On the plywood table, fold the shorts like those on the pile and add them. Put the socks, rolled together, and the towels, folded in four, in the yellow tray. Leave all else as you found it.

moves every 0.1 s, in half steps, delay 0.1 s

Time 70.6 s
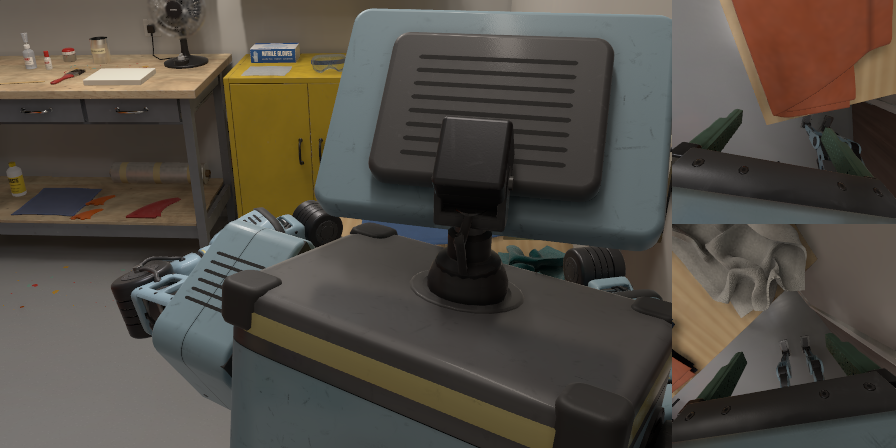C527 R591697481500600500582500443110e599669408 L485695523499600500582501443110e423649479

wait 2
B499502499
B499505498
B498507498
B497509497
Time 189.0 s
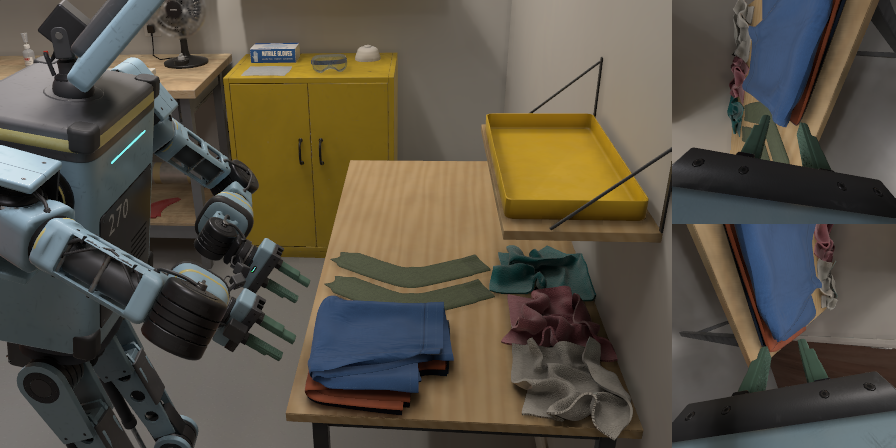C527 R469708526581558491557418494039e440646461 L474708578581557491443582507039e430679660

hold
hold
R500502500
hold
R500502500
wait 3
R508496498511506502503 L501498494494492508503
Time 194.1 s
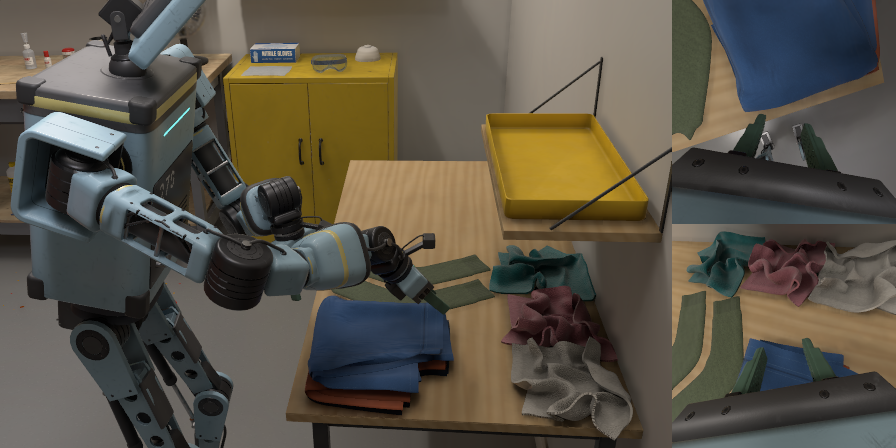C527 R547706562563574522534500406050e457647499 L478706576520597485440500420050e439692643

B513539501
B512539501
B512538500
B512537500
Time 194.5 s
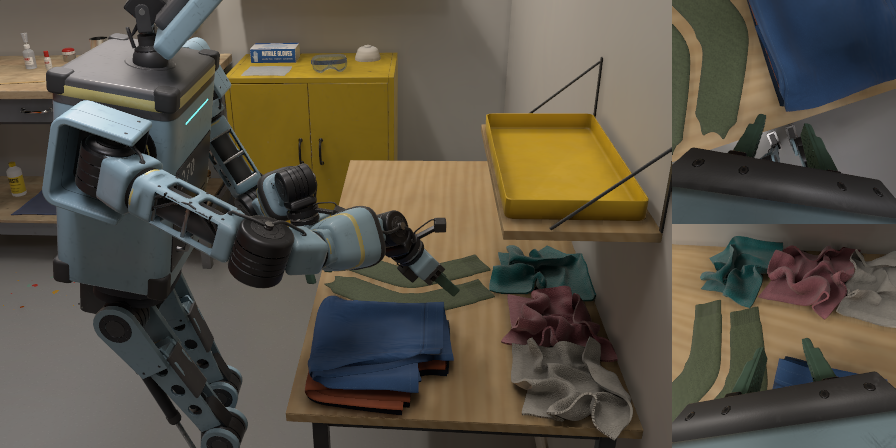C527 R554706579563574522534500406050e464647515 L486706592520597485440500420050e446692660

B512535500
B511534501
B511532501
B510530500
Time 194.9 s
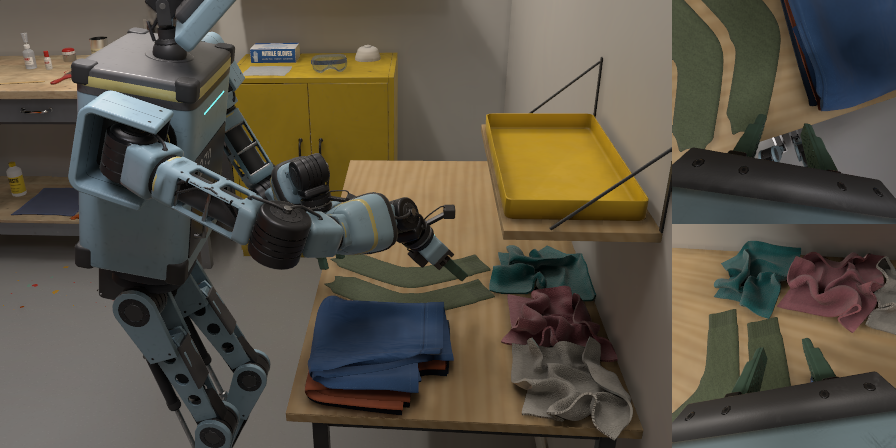C527 R561706593563574523534500406050e471647530 L492706607520597485440500420050e453692674

B509528500
B508525500
B507521500
B506518500
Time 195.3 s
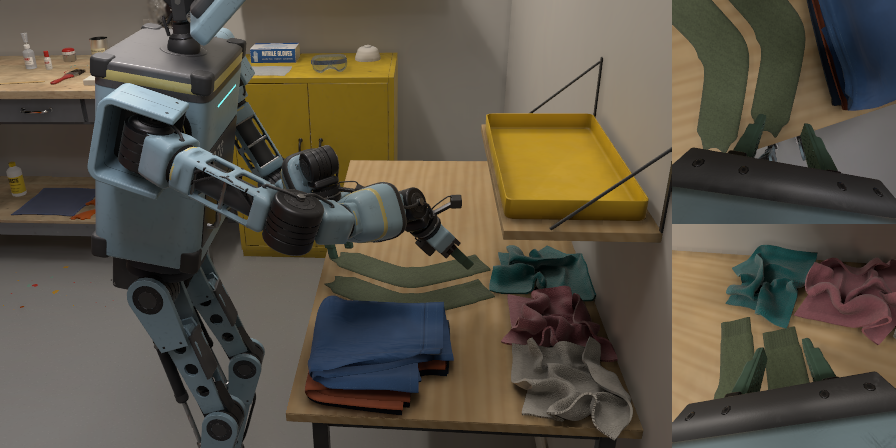C527 R566706604563574523534500406050e476647540 L497706617520597485440500420050e458692685

B505515500
B504512500
B502508500
B501504501
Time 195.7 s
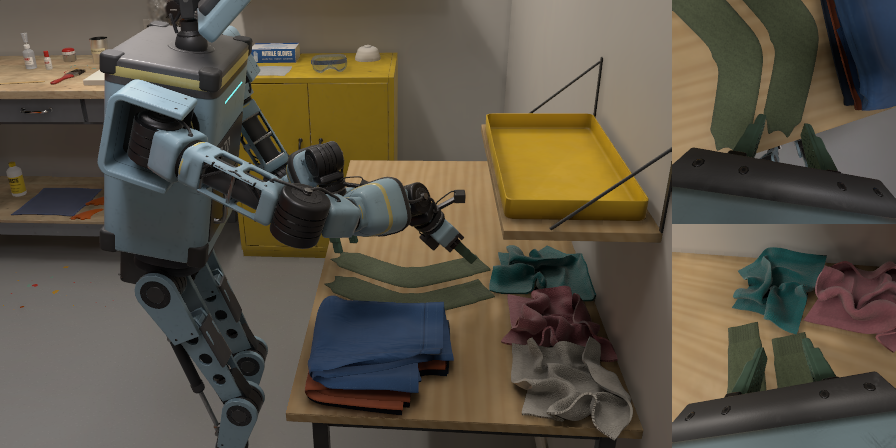C527 R568706609563574523534500406050e478647545 L500706622520597485440500420050e460692690

hold
hold
hold
hold
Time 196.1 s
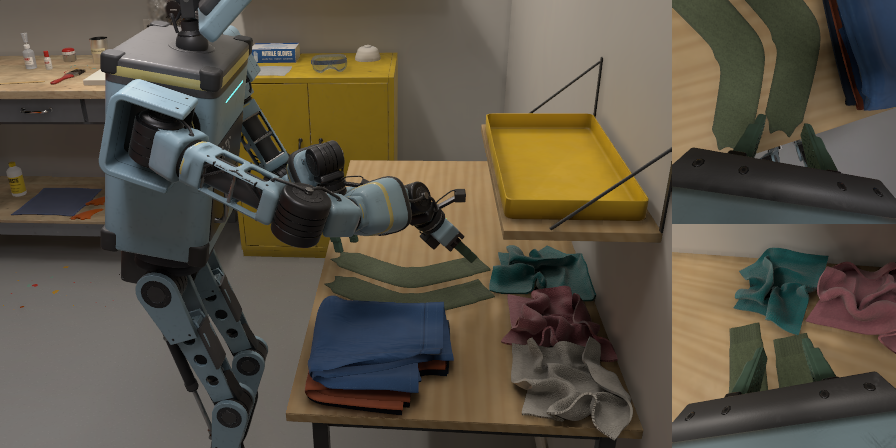C527 R568706609563574523534500406050e478647546 L500706622520597485440500420050e460692690

hold
R506514501 L498516498
R510530500500500500497 L495532497500500500497
R515542501 L493546497
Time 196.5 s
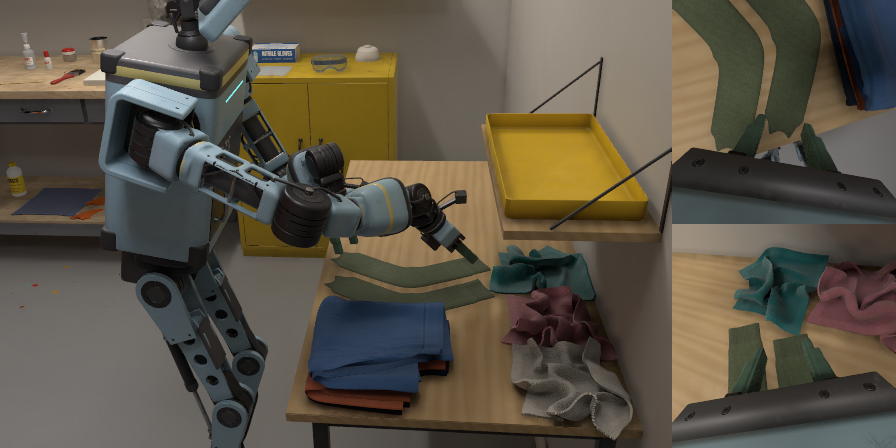C527 R569709609563575523534500406047e478649547 L499709622520597485440500420047e458693691

R518546500 L493550497
R516550500 L493554497
R516550500500502500497 L493552495498502500497
R515546501 L495546497
